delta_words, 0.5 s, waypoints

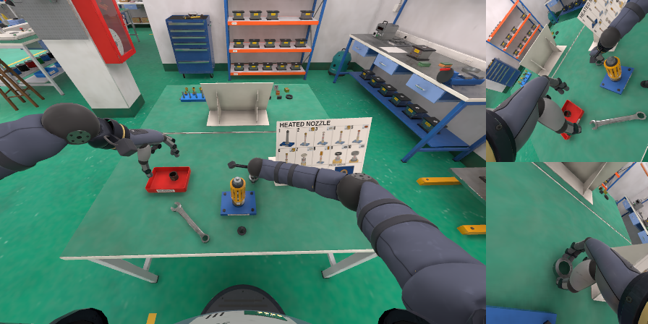R 55 668 506, 0 100 0, 17 0 99, 43, tips 15 17 125, 24 75 126, 6 74 126, -10 40 66, -21 39 60. L -239 376 337, 0 100 0, -49 0 -87, 80, tips 15 1 125, 24 -94 126, 6 -94 125, -10 -41 67, -21 -39 60. Base. Head 0 48. Camera 685, 0 74 67, 100 0 0

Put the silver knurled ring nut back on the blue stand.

R up 1 close 18t503531491i498484496m500485495r500500496l501500497 L right 0t500500500i500500500m500500500r500500500l500500500
